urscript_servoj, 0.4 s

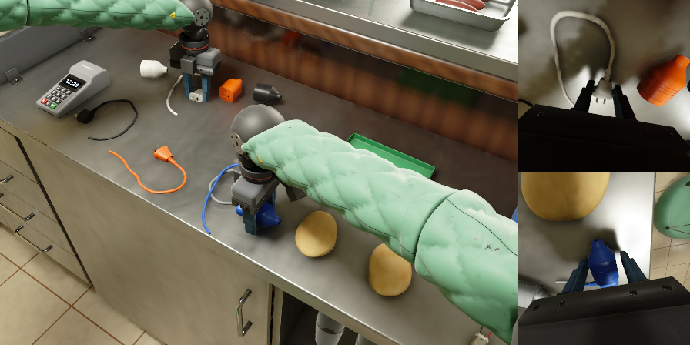R joints 101 30 -110 101 -85 74 -23, 776 -51 16, 1 -1 -100, -100 -3 -1, 58. L joints 102 26 -126 57 -59 75 35, 1011 287 14, -10 -3 -100, 23 -97 0, 35. Torso joints 642. Camera 321 -343 698, 58 38 -72, 55 -84 0
servoj([1.7602, 0.5219, -1.9284, 1.7647, -1.4823, 1.2879, -0.3968]) # right
rq_move(120) # right
servoj([1.7845, 0.4481, -2.2029, 0.9932, -1.0357, 1.3156, 0.6146]) # left
rq_move(174) # left
set_torso([0.642])

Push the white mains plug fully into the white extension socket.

servoj([1.7666, 0.5223, -1.9282, 1.7658, -1.4764, 1.2904, -0.3979]) # right
servoj([1.7922, 0.4493, -2.2022, 0.9945, -1.0347, 1.3221, 0.6149]) # left
rq_move(254) # left
set_torso([0.643])
